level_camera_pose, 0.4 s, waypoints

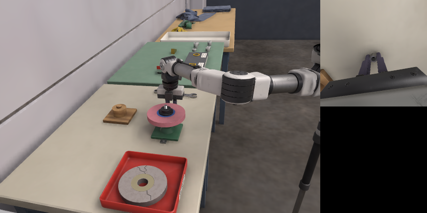R 12 595 994, 0 100 0, 96 0 -26, 18. Base. Camera 1467, -3 50 87, 100 7 0
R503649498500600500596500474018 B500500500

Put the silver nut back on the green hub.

R502623491499600500598501482000
